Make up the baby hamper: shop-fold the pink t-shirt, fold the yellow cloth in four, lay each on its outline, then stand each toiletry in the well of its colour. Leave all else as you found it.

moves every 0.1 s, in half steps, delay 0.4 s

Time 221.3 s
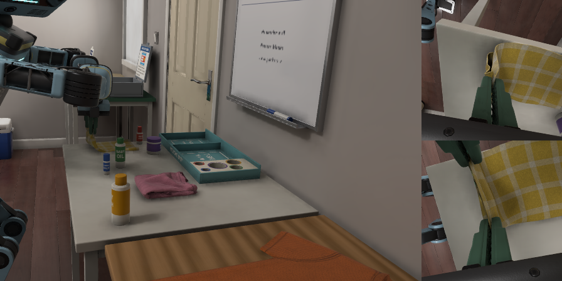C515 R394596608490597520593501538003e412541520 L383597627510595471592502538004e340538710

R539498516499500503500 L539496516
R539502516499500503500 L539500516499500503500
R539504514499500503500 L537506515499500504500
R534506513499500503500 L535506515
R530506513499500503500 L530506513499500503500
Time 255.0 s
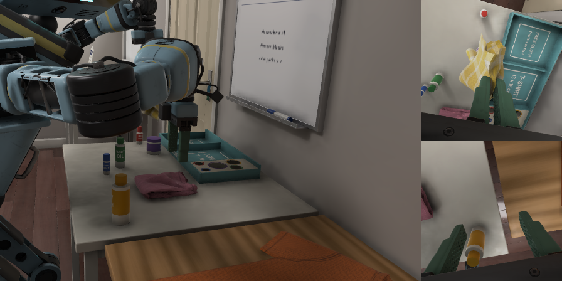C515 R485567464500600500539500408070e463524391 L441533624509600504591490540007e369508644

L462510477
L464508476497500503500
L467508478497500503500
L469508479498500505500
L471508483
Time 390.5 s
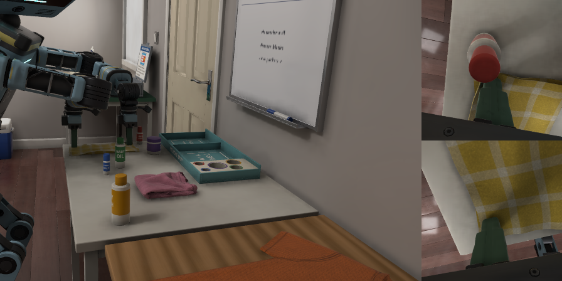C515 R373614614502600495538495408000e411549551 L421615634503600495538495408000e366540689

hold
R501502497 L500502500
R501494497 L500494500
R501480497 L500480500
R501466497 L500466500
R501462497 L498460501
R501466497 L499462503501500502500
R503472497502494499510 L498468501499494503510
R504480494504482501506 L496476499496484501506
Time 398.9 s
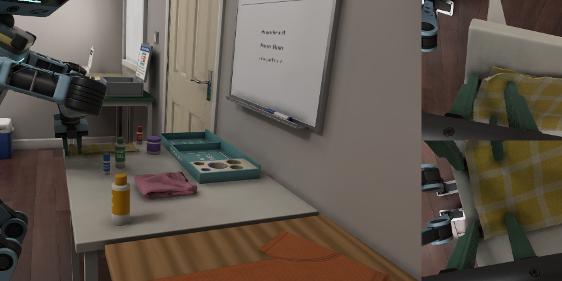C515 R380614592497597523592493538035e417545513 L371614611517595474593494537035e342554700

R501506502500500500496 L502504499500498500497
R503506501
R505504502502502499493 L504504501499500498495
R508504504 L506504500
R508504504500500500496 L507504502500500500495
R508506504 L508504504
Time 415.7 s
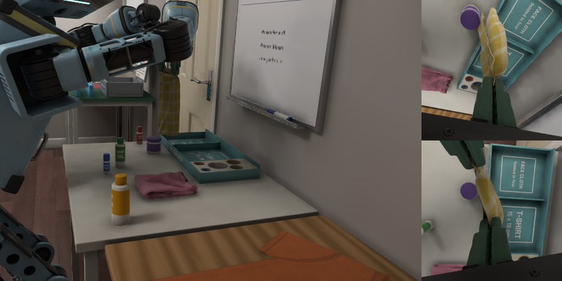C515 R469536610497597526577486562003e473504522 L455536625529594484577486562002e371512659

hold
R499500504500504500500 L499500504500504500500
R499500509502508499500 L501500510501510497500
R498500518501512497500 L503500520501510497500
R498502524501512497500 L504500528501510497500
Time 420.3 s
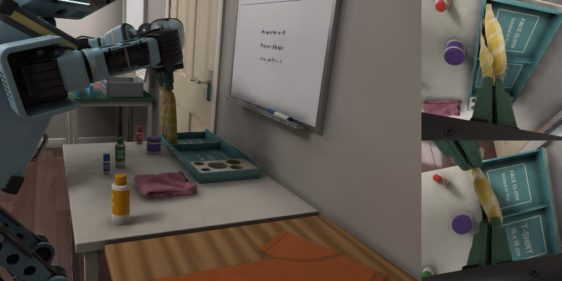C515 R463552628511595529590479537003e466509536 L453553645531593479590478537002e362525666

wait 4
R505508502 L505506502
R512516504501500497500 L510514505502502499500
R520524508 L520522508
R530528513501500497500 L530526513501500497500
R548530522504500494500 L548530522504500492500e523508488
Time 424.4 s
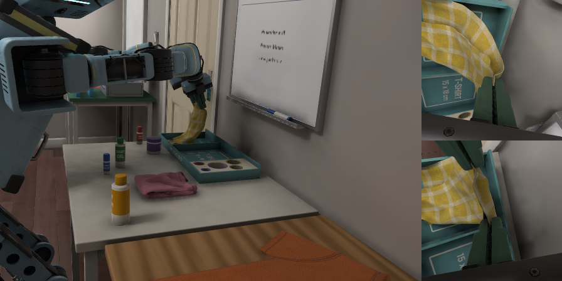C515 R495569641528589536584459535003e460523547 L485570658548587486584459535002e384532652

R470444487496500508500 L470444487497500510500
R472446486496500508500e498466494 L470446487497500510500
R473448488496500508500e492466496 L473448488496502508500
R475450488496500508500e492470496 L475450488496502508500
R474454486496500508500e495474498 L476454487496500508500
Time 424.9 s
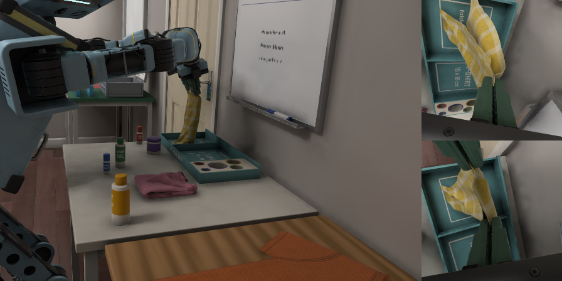C515 R489555638521592533587467536003e460516545 L478556655542589484587466536002e381524654

R477452483496500508500 L478452484498500507500
R481450481498500507500 L481452481498500507500
R485466480496500508500 L485466480496500508500
R492476482496498508500 L488478479496498508500
R500490481498494505500 L492490477498494507500
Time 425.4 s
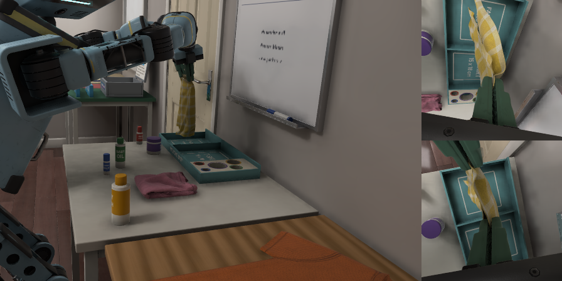C515 R481541634515594531589474537003e459508544 L472542652535592481589473537002e379517654

R508498480499488503500 L498498475498488505500
R514502474497486503500 L504502469497486503500
R517504471498484505500 L506502464497486503500
R517504471498484505500 L508504461498486505500
R519504470499486503500 L510504461499484504500
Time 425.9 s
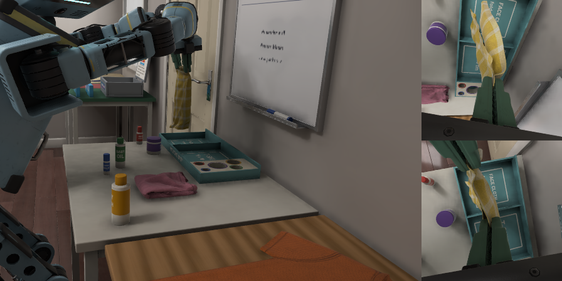C515 R479534629509595529589480540003e460503541 L468535646530593480589480540002e379512653

R517502471499486503500 L508504463499484503500
R516502473497484503500 L508502468497484503500
R512502481497484503500 L505502477497484503500
R506502487499486503500 L504502486497486503500
R504502494499492503500 L502502493
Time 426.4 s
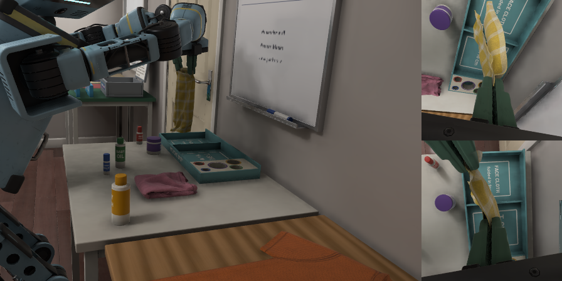C515 R483535621502596528584483552003e466505535 L470536637530594483583483553002e381512652

R501500497
Re497492499
L499500503500498500500
L500498500
L500498500
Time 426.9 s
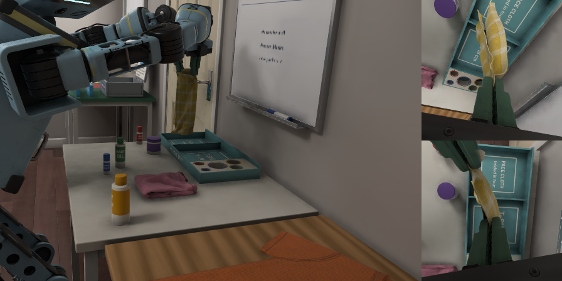C515 R486535618496597526578487562003e468507533 L471536632530594484577486562002e383512650

hold
hold
hold
hold
B498503498
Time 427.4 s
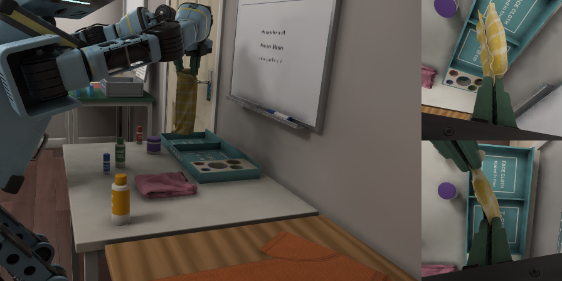C515 R486535617496597526578487562003e467505533 L471536632530594484577486562002e383512650

B494509494
B489516489
B485523484
B481529480
B479532477
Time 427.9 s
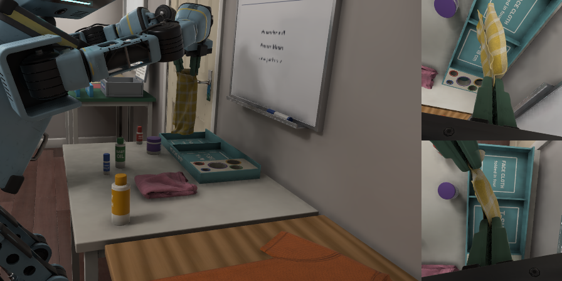C515 R486535617496597526578487562003e467506533 L471536632530594484577486562002e382512650

B478533476
B478533477
B480530479
B483526482
B487520486
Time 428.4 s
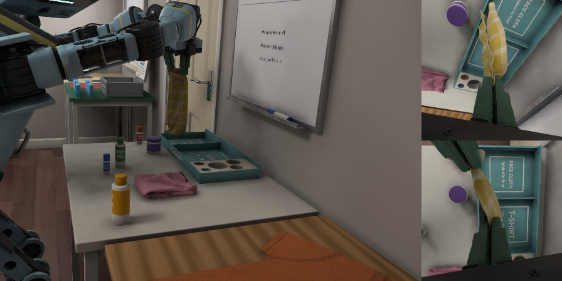C515 R475535614498597526582487556003e453506531 L462536630529594482581486556002e376512654

B492513491
R504502499 B497505496
B498504496
B497510490
B496519483
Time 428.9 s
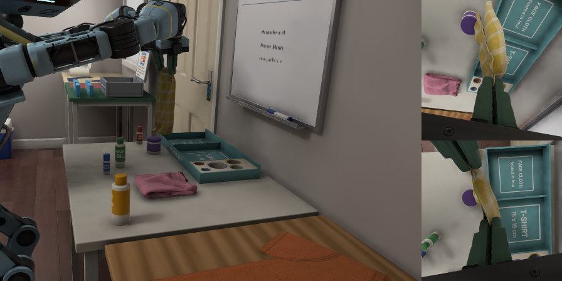C515 R465535612500597526585487550003e436506530 L452536628528594480585486551002e368512659

B494527478
B493531476
B493533474
B493531474
B494527477
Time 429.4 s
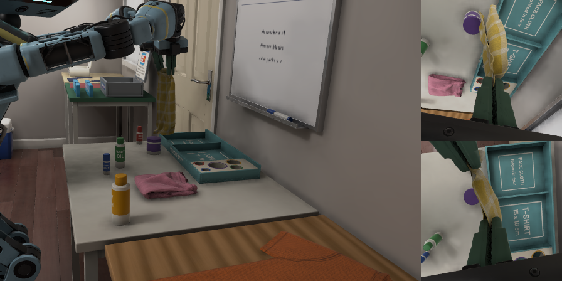C515 R464535610500596526587487547003e432506530 L452536627527594479587486548002e368512661

B495521482
B497514489
B499506495
hold
hold
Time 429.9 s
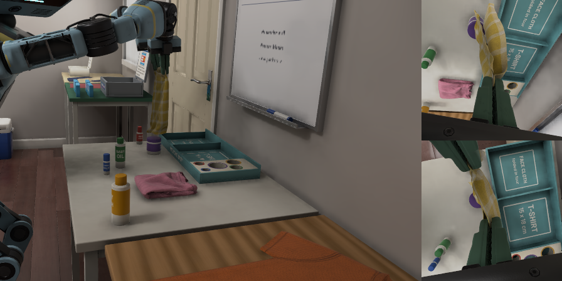C515 R458535611503597526591487539003e419506533 L448536628525594477591486540002e368512669

hold
hold
hold
hold
hold
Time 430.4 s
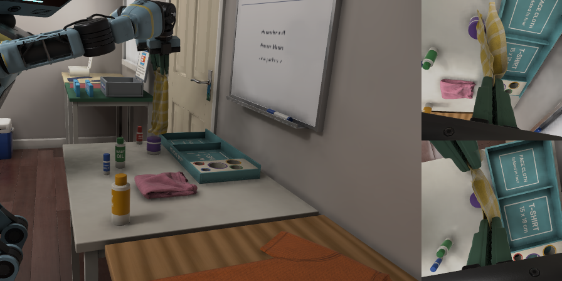C515 R458536610503597526592487537003e417506534 L448536628524594476591486538002e369512671

hold
hold
hold
hold
hold
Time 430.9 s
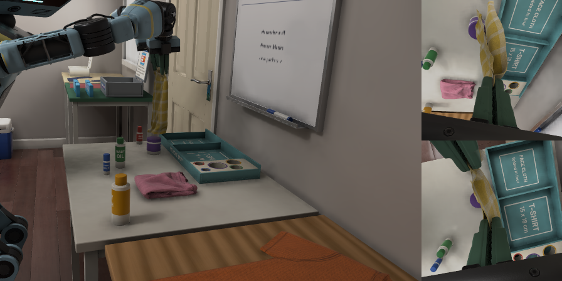C515 R458535610503597526592487538003e417506534 L448536628524594476591486538002e369512671

hold
hold
hold
hold
hold
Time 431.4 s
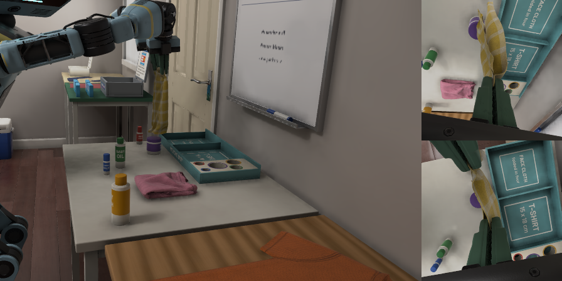C515 R458535610503597526592487538003e417506534 L448536628524594476591486538002e369512671

hold
hold
hold
hold
hold
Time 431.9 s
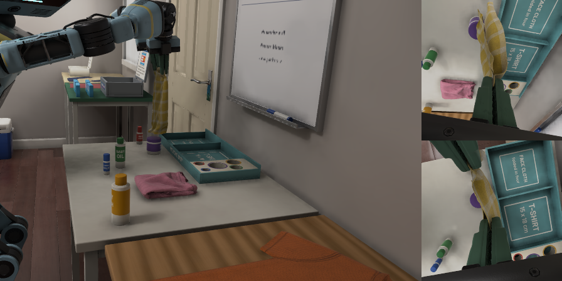C515 R458535610503597526592487538003e417506534 L448536628524594476591486538002e369512671

R499506498 L500506500
R497512499 L497512499
R495522498 L495524498
R494530496 L494530496
R492538494 L494538496
R490540495 L492540494500502500500
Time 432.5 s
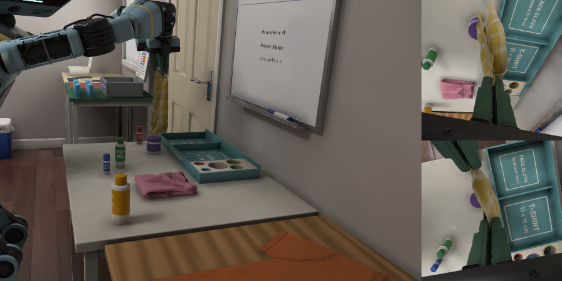C515 R458535610503597526592487538003e417506534 L448536628524594476591486538002e369512671

R487540494 L490540495
R487538494 L488536496
R483536493 L485536493501500502500
R480532490 L480534492
R473530488e506506468 L473532490
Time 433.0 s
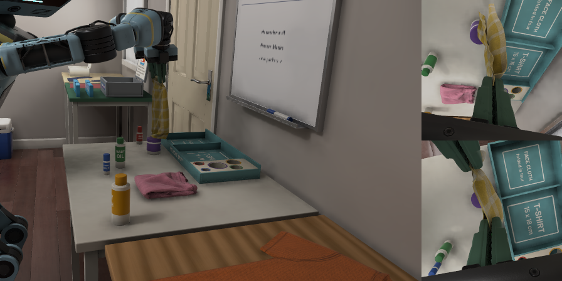C515 R456544609503597526592487538003e420511529 L447545627524594476591486538002e368517674

R469530485e506506468 L468530488
R465530485 L465530485
R462534483 L462534483
R462534483 L463534485
R461530484 L463532485
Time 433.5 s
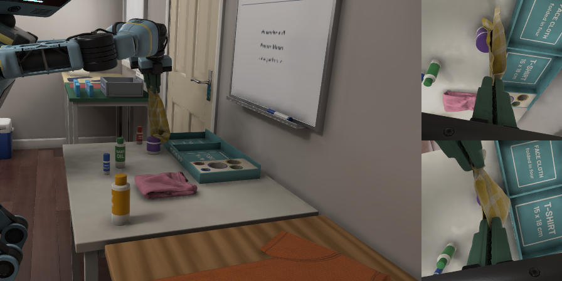C515 R452553607503597526592487537003e422515522 L443554625524594477592486538002e365522678

R461532484 L463532485
R462534483 L462534483
R462534483e502508476 L462534483
R462534482 L461534484
R460534482 L461536484
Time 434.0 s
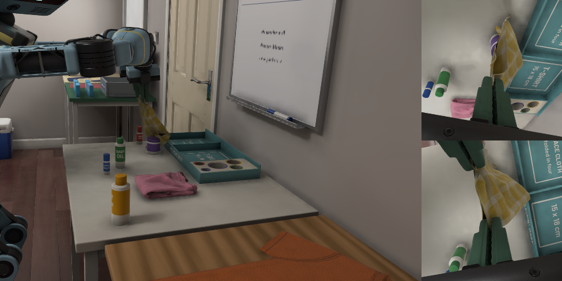C515 R442561603504596526592486537003e423519514 L433562621524594477592486538002e361526683

R461532484 L461534484
R458536483 L461538484
R458536483 L461536484
R461534484 L462534483
R462534483 L462534483
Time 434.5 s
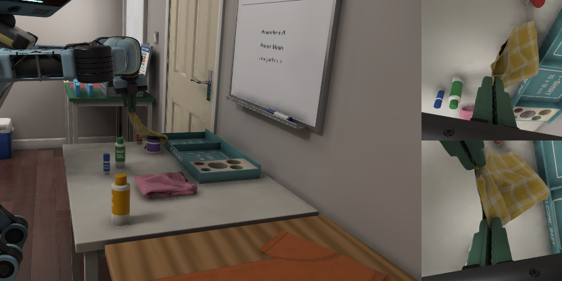C515 R431571599504596526592486537003e424522507 L422572617524594476592486538002e358532687

R462534483 L463534485e493512505
R462534483e499508490 L463534485e492510507
R462534483 L463534485
R465532485 L463534485
R465534485 L463536485
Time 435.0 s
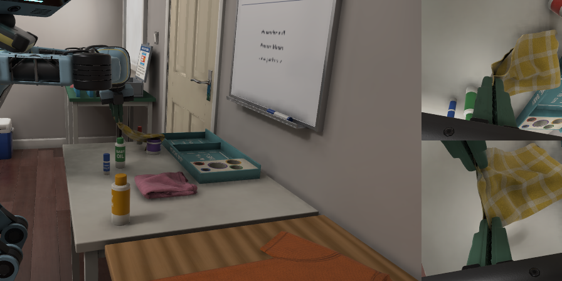C515 R420581594504596526592486538003e424527503 L411582612524594476592486538002e355537689

R465532485 L465534485
R465534485 L466532487
R466532487 L468532486
R468530488 L468532488
R470528487 L468530488
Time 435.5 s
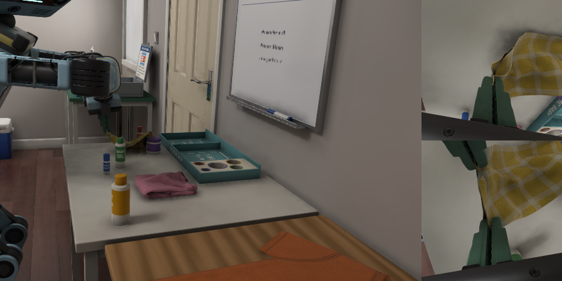C515 R410590590504596526592486538003e424531501 L401591608524594476592486538002e353541690

R470530487 L470530487
R468530488 L470528487
R469530485 L468530488
R469528485 L468530488
R473526488e499512503 L473528488
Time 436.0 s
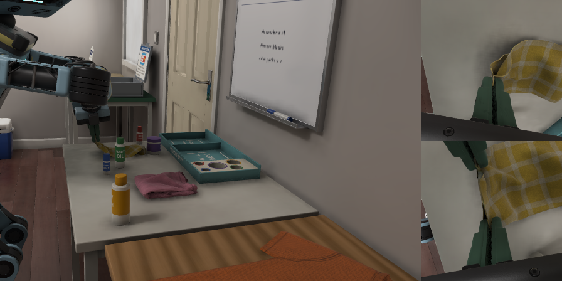C515 R401599587504596526592486538003e423536500 L392599605524594476592486538002e351547690

R475524490 L475524490e501512496
R480518492 L482518491
R487512494 L488512496
R495504498
L498502501
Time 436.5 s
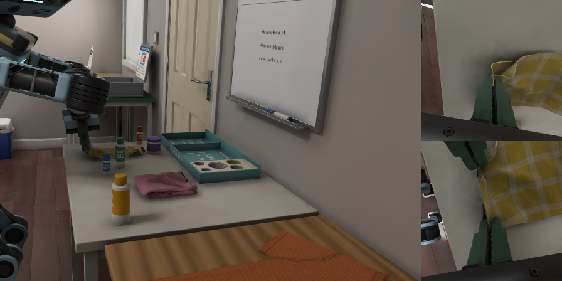C515 R394606583504596526592486538003e423541500 L385606602524594476592486538002e350553689

R500500500
hold
hold
R497506499 L497504499
R495510498499500498500 L494510496
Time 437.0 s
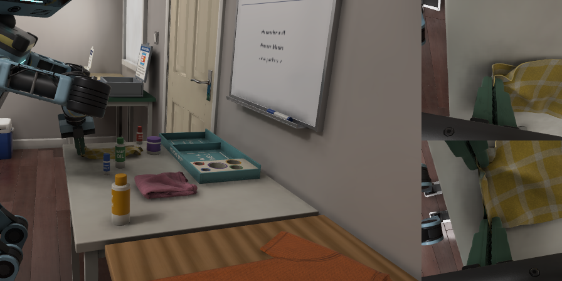C515 R390609582504596526592486538003e423543500 L381610600524594476592486538002e350555689

R492512496 L490514495
R490512495500500500505 L490512497501500502510
R490508495498500501500 L490508497501500502506
R492504496498500501510 L492504496501500502507
R493500498499500503500 L492500496499500503500
R493500498499500503507 L493500498499500503506
R493500498499500503500 L493500498
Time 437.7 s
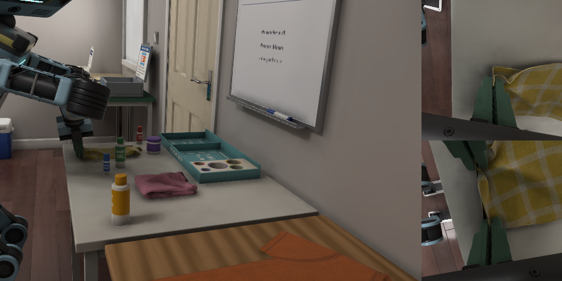C515 R389612581504596526591486538003e422545500 L380612599524594476592486538006e350557688

R492500496499500503506 L493500498499500503506
R494500496 L494500496
R494500496499500503500 L494500496499500503500
R492500496 L490500495499500503500
R489500498499500503500 L488500496499500503500
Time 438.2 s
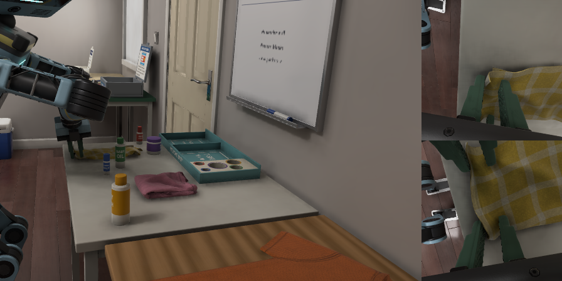C515 R387612581503597525592488538020e422546501 L378613599522595476592488538019e350557688

R486502496499500504500 L488502496499500503500
R487500494499500504500 L488502496499500503500
R487500494499500503500 L487500494499500504500
R487500494499500503500 L488500496499500504500
R490500495499500503500 L490500497499500503500
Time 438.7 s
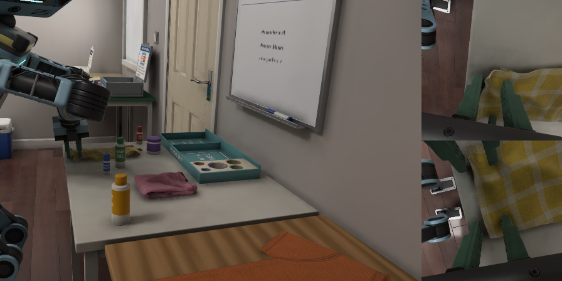C515 R385612580501597524592490538026e422546501 L376613598520595475592491538025e350558687

R495500498497500503500 L493500498499500503500
R496496499498500505500 L497494497499500503500
R498488501 L499488498499500503500
R500480500499500503500 L500480500499500503500
R500474500499500503503 L498474501499500504503
